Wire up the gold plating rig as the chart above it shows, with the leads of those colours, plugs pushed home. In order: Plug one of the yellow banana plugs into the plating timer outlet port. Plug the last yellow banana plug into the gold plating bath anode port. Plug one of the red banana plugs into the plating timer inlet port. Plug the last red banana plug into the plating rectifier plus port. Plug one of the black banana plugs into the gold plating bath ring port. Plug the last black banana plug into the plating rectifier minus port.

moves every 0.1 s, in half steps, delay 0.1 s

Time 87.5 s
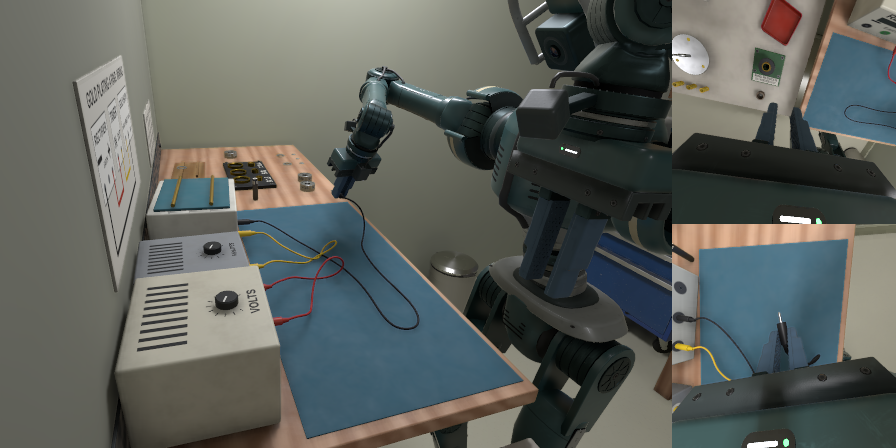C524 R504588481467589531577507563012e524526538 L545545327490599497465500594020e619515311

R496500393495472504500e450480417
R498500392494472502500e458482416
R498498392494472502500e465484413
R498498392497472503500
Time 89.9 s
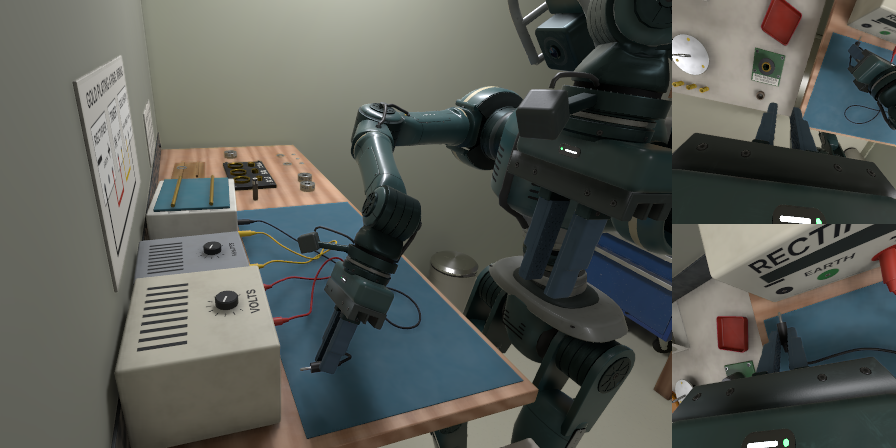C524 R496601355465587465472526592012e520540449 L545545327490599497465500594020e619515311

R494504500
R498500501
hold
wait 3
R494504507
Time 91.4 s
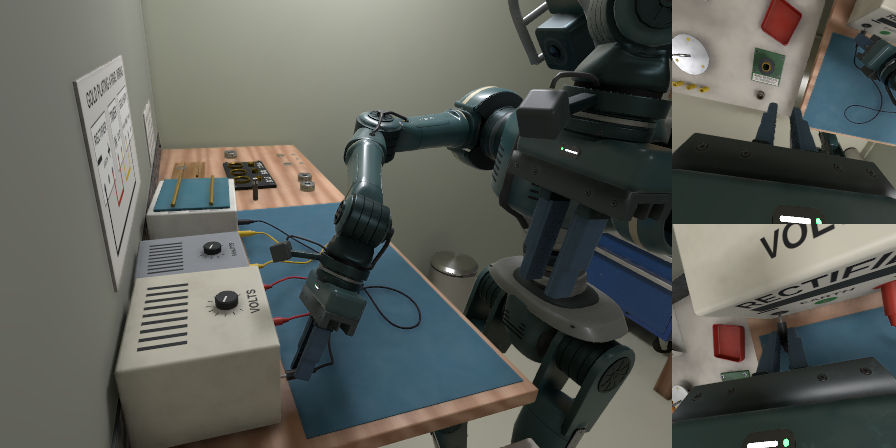C524 R490602356466587465471526592012e520542449 L545545327490599497465500594020e619515311

R477498492499500503500
R477498492498500505500
R477498492
R478498494
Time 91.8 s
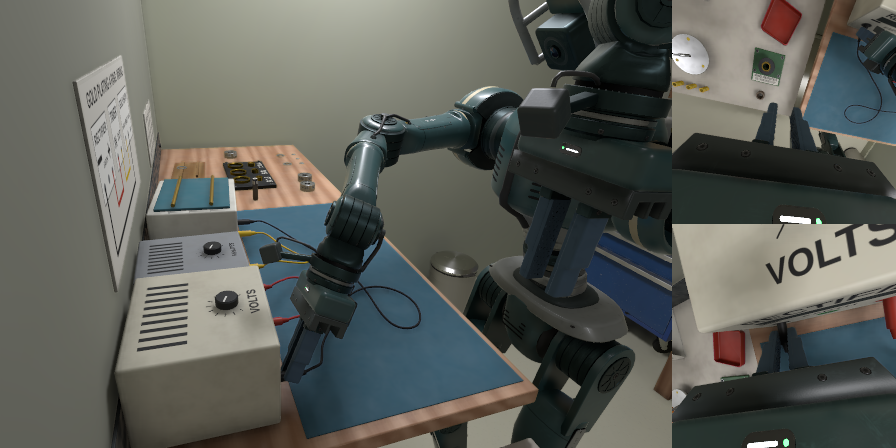C524 R487603355466587465471525592012e521543447 L546544327490599497465500594020e619515311

hold
hold
hold
R487498495497502503500
R493498499499500503500
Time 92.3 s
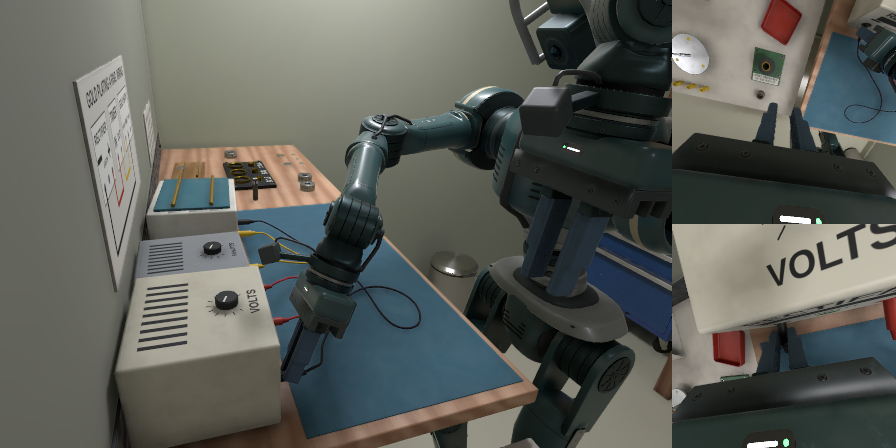C524 R487603355467588466471525592012e521543447 L546544327490599497465500594020e619515311

R497500499
R500500500500500500500
R503500501
R503500501500500500510
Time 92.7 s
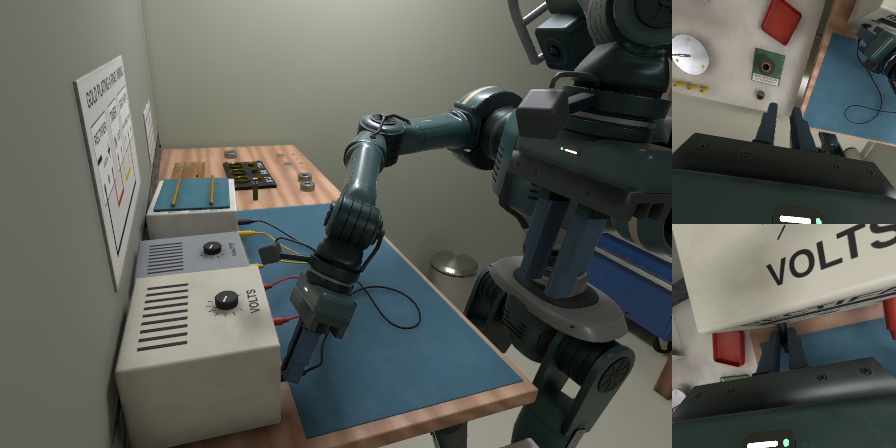C524 R487603355467588466471525592012e521543447 L545545327490599497465500594020e619515311

R503500501500500500508
hold
hold
R500498500
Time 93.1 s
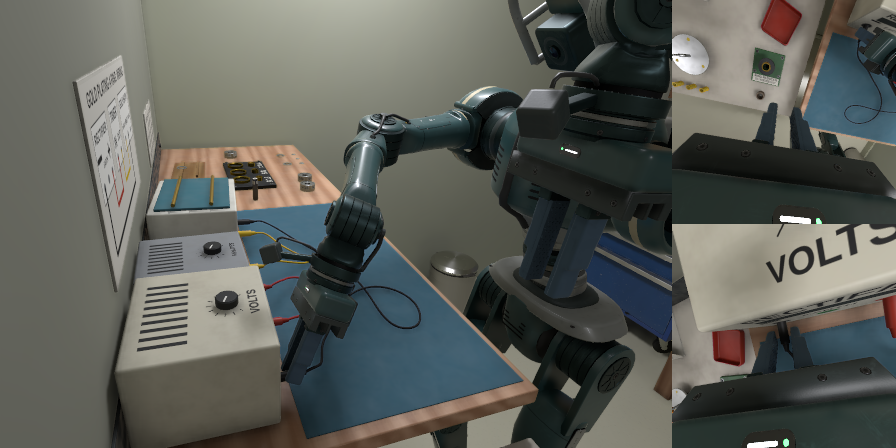C524 R488603356467588466471525592020e521543447 L545545327490599497465500594020e619515311

R505486507
R513470516
R526458537503500501500
R539450555505500502540
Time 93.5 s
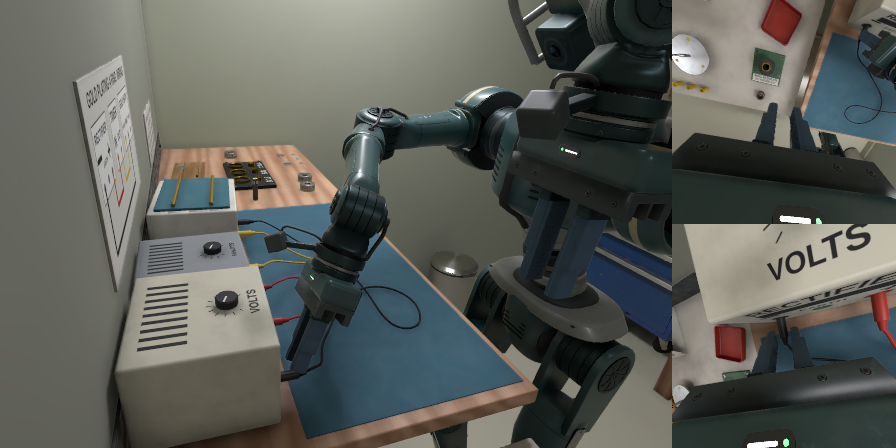C524 R491597360466588466471524593020e518538452 L545545327490599497465500594020e619515311

R545450570508500503540
R549454579510500504540
R552458582512502503537
R553458584512502503500
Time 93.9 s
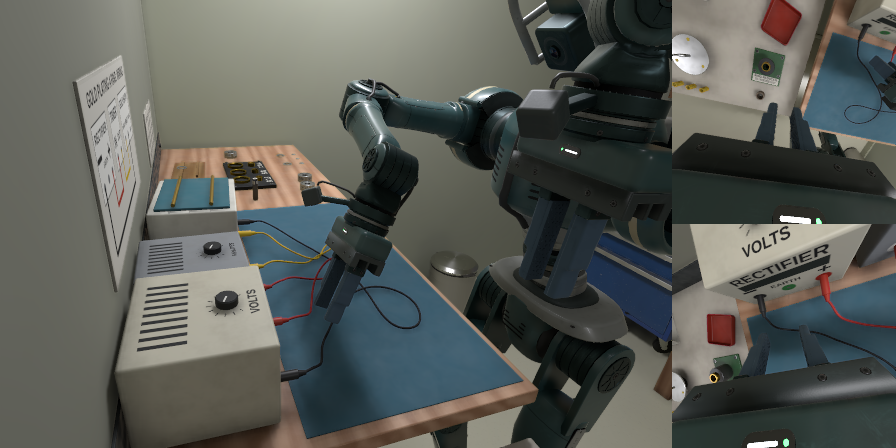C524 R501586376463589472471517594051e513527465 L545545327490599497465500594020e619515311

R551456585512502503500
R550456583512502503500
R552458582512500503500
R552458582512500503500
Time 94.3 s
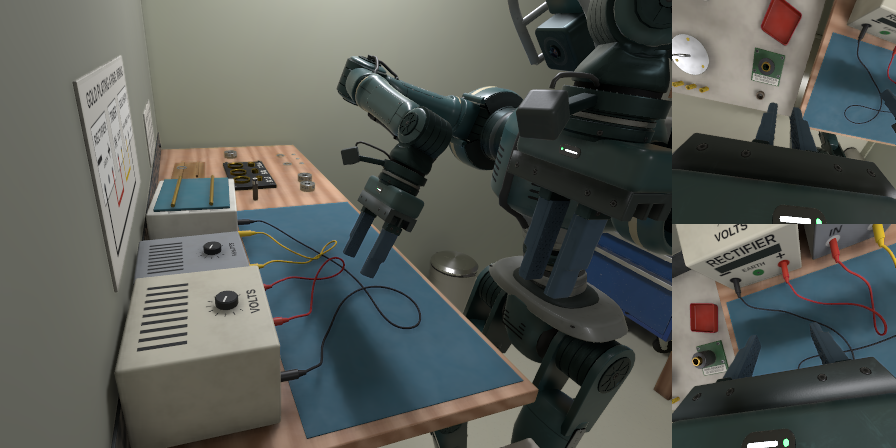C524 R513576395460590480471509595070e512517477 L545545327490599497465500594020e619515311

R549460579512502502500
R544464573510502502500e512460538
R531472554508500503500
R520482533507500501500
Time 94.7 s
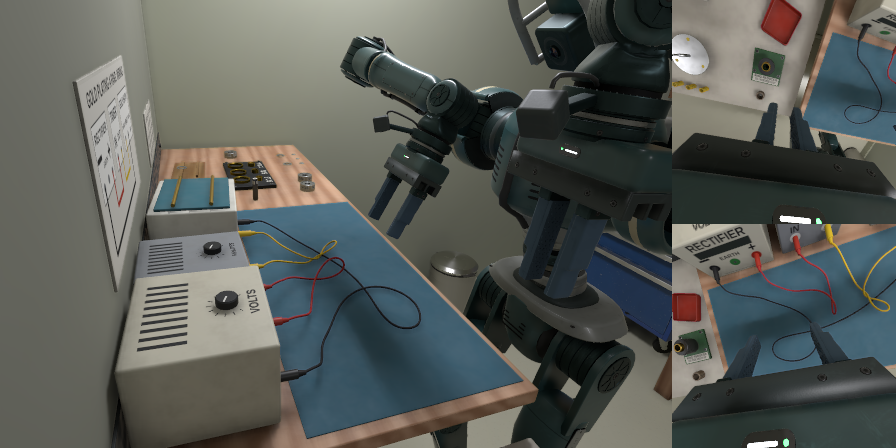C524 R522569410458590486471502596070e514509485 L545545327490599497465500594020e619515311

R511492515
hold
hold
hold
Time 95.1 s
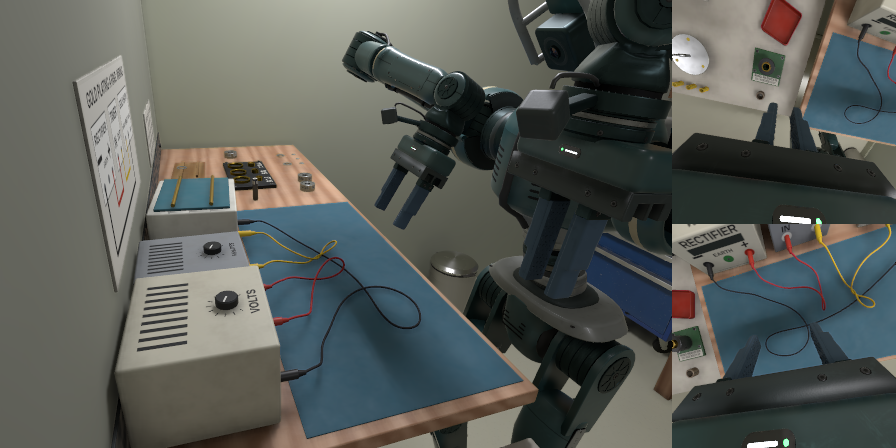C524 R523567412458590487471500596070e515508486 L545545327490599497465500594020e619515311

hold
hold
hold
hold
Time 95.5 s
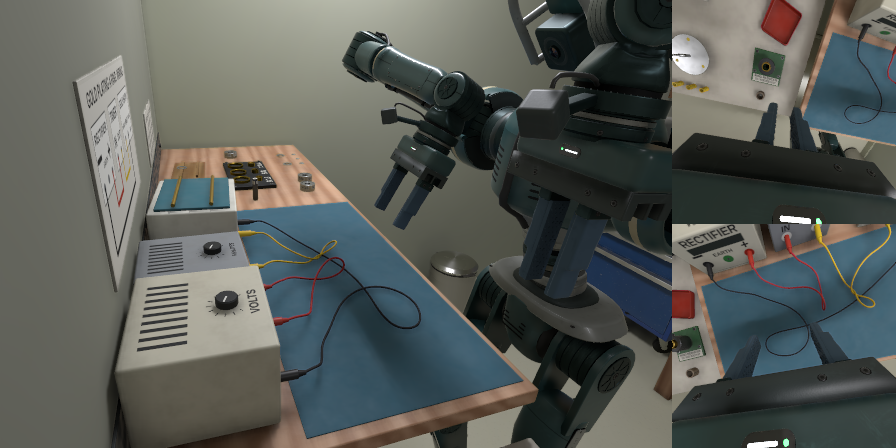C524 R523568412458590488471500596070e515508486 L545545327490599497465500594020e619515311

hold
hold
hold
hold
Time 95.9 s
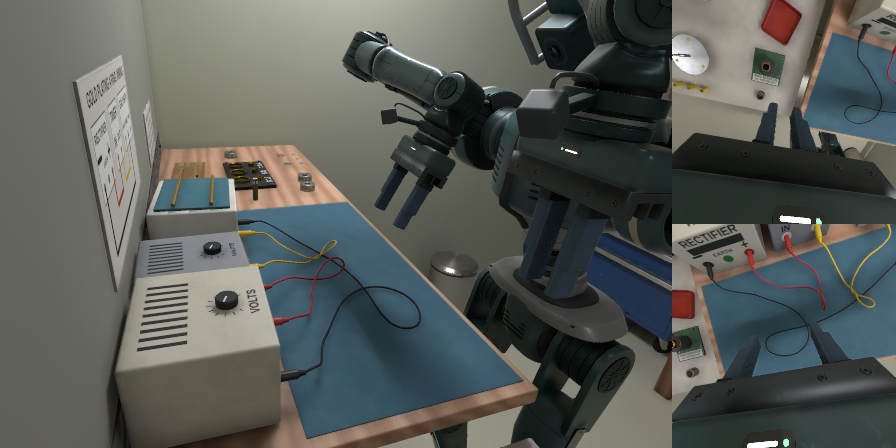C524 R523568412458590488471500596070e515508486 L545545327490599497465500594020e619515311

done
